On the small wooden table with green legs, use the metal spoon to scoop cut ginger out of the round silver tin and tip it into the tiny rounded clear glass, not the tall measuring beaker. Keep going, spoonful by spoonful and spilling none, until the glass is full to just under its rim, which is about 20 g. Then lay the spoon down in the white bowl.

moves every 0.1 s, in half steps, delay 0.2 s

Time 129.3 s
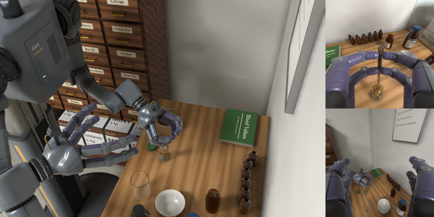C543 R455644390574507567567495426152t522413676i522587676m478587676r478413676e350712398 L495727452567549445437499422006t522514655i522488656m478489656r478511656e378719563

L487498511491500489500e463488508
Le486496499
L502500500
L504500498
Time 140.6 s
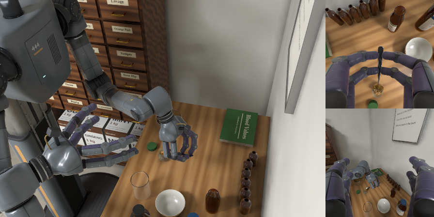C543 R455644390574507567567495426152t522413676i522587676m478587676r478413676e350712398 L506740442538588471437502422006t522513656i522488656m478489656r478511656e411717532

L480478518480500480500
L482480516482500480500
L482482516484500480500
L482484516484500482500
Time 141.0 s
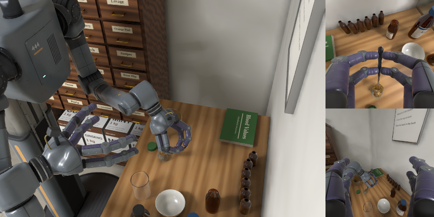C543 R455644390574507567567495426152t522413676i522587676m478587676r478413676e350712398 L502734446552575459437500422006t522513656i522488656m478489656r478511656e400721544

L480486518482500482500
L478486520482500480500
L476486523482500478500e441490554
L476486523480498478500e437486551
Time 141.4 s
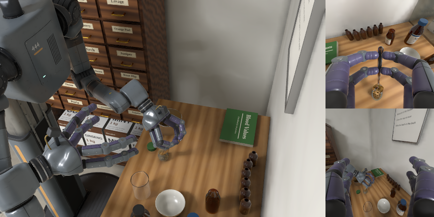C543 R455644390574507567567495426152t522413676i522587676m478587676r478413676e350712398 L498729449562561450437499422006t522513656i522488656m478489656r478511656e389721555

L476490523480500478500
L476492521482500480500
L480494518486500481500
L489498509491500489500
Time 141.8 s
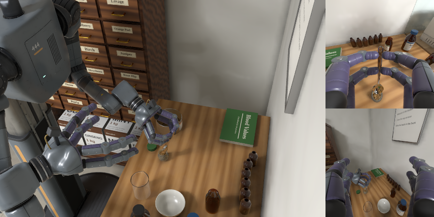C543 R455644390574507567567495426152t522413676i522587676m478587676r478413676e350712398 L494726453569545443437498422006t522513656i522488656m478489656r478511656e375718566

L496502502
hold
L504502500502500500500
L509502493507500505500
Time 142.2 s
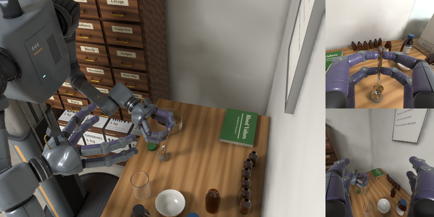C543 R455644390574507566567495426152t522413676i522587676m478587676r478413676e350712398 L491725456572535440437498422006t522513656i522488656m478489656r478511656e366715568

L516502484514498515500
L526504477518498522500e580522476
L529508473523500526500e593522464
L532510475525502528500t500497498i501506497m501505497r501494496
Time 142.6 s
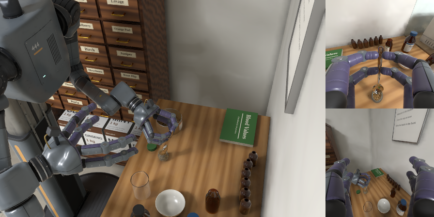C543 R455644390574507566567495426152t522413676i522587676m478587676r478413676e350712398 L493726453570543444438499422006t522513656i522488656m478489656r478511656e372717566

L528508475523502528500i501506497m501505497r501494496
L524508477523500528500i501506497m501505497r501494496
L522508480525500528500i501506497m501505497r501494496
L522508480525500528500i501506497m501505497r501494496
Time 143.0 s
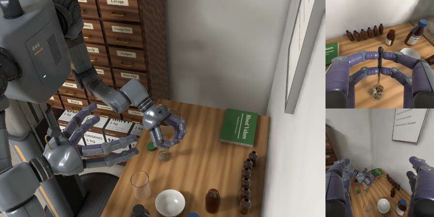C543 R456644390574507566567495426152t522413676i522587676m478587676r478413676e350712398 L500729448559565453438500422006t522513656i522488656m478489656r478511656e390721556

L524508479525500528500i501506497m501505497r501494496
L524502481523502528500i501506497m501505497r501494496
L523492488521508524500i501506497m501505497r501494496e572476442
L515480505516520516500i501506497m501505497r501494496
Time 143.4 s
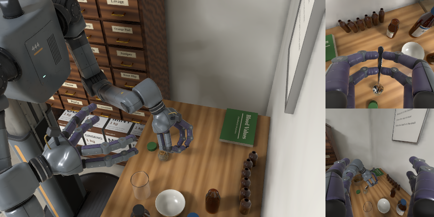C543 R455644390574507566567495426152t522413676i522587676m478587676r478413676e350712398 L503732445546582465437502422006t522513656i522488656m478489656r478511656e406720540

L508476521509530509500i501506497m501505497r501494496
L502476534502534504500i501506497m501505497r501494496
L494480539500534502500i501506497m501505497r501494496
L490484543498536502500i501506497m501505497r501494496
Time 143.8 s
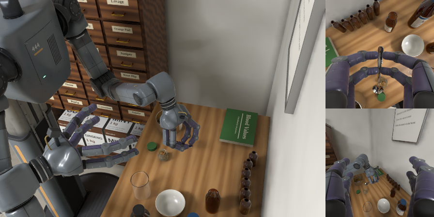C543 R456644390574507566567495426152t522413676i522587676m478587676r478413676e350712398 L506728446529591469425502434006t522513656i522488656m478489656r478511656e418716533

L487488548498536502500i501506497m501505497r501494496
L483492552494534501500i501506497m501505497r501494496
L480496558492534499500i501506497m501505497r501494496
L477500565488534497500i501506497m501505497r501494496
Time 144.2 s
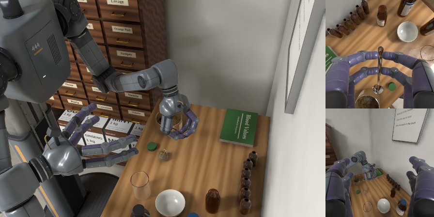C543 R455644390574507566567495426152t522413676i522587676m478587676r478413676e350712398 L504725455520590461410501457006t522514656i522488656m478489656r478511656e419716542

L475506569484532498500i501506497m501505497r501494496
L473512573482530500500i501506497m501505497r501494496
L476514575480528500500i501506497m501505497r501494496
L479516569482524500500i501506497m501505497r501494496
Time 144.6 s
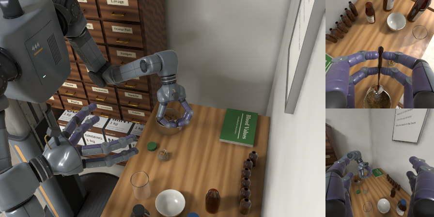C543 R455644390574507567567495426152t522413676i522587676m478587676r478413676e350712398 L498725469510585448402500481006t522513656i522488656m478489656r478511656e412718555

L482516558484518500500i501506497m501505497r501494496
L486512542488512501500i501506497m501505497r501494496
L492508523492508503500i501506497m501505497r501494496
L497504508i501506497m501505497r501494496
